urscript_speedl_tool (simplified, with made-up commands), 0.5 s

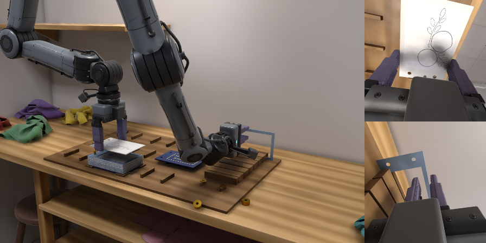R 193 355 1150, 54 3 84, 2 -100 2, 21. L -216 367 1094, 0 100 0, -53 0 -85, 91. Base. Camera 452, 0 27 96, 100 0 0

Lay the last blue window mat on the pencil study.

right: speedl(in_tool([0.000, 0.000, 0.050, 0.01, 0.00, -0.01]), a=5)
right: rq_move(198)
left: speedl(in_tool([-0.028, -0.002, 0.011, 0.00, 0.00, 0.00]), a=5)
left: rq_move(27)
set_base([0.000, 0.000, 0.000])
